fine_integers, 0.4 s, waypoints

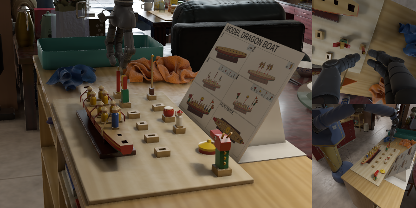R 933 55 135, -2 6 -100, 14 99 6, 20, tips 0 -22 176, 15 21 178, -15 20 178. Camera 42 -1227 525, 60 73 -32, 78 -62 2
93286,5479,13537,-2137,-31040,-910,1971,0,-2173,17623,1517,2082,17807,-1517,2014,17802

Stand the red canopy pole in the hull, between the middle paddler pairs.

93311,5608,12004,-2106,-31125,-935,1993,0,-2184,17622,1517,2090,17802,-1517,2045,17812
